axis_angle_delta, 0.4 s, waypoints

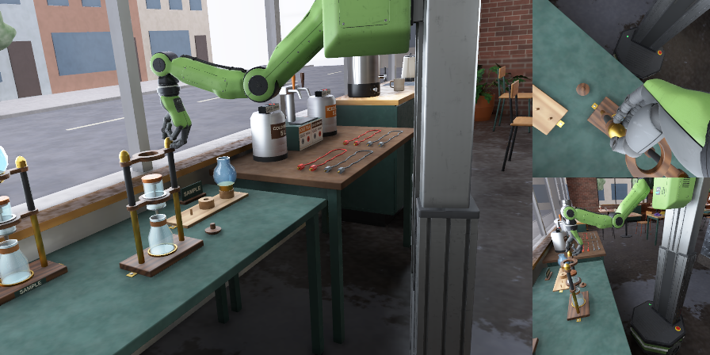R 631 -200 349, 59 -14 -80, -78 17 -60, 22, tips 15 30 124, 24 64 125, 6 68 125, -10 41 64. Base. Camera 3 1015 595, 26 -93 -28, -97 -25 -7

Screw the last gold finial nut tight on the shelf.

position: 0.1 0.3 -0.1; rotation: 0.03 0.00 -1.00 33.1; gripper: 0.7; thumb: 0.1 0.9 -0.2; index: -0.1 -0.5 -0.1; middle: 0.0 -0.4 -0.1; ring: 0.0 0.1 -0.3
base: 0.0 0.0 0.0
